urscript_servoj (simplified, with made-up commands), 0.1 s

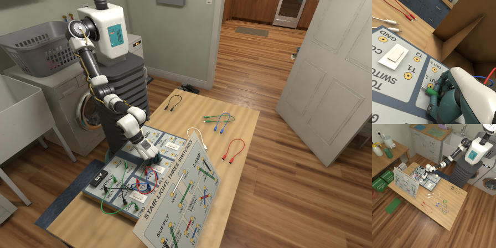R joints 36 10 65 16 -65 -12, 627 -299 35, 0 1 -100, 99 12 0, 0, tips 18 36 105, 19 57 107, 6 44 67, -10 40 59, -21 40 54. Torso joints 445. Base. Camera 1116 -679 830, -45 58 -67, 77 63 3
servoj([0.6241, 0.1706, 1.1378, 0.2708, -1.1334, -0.2067])
rq_move(255)
set_thumb([0.018, 0.036, 0.105])
set_index([0.019, 0.057, 0.107])
set_middle([0.006, 0.044, 0.067])
set_ring([-0.010, 0.040, 0.059])
set_little([-0.021, 0.040, 0.054])
set_torso([0.445])
set_base([0.000, 0.000, 0.0000])

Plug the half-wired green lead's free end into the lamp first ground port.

servoj([0.6290, 0.1734, 1.1803, 0.2679, -1.1789, -0.1954])
rq_move(254)
set_thumb([0.020, 0.052, 0.097])
set_index([0.022, 0.042, 0.097])
set_middle([0.006, 0.044, 0.065])
set_ring([-0.010, 0.041, 0.058])
set_little([-0.021, 0.040, 0.052])
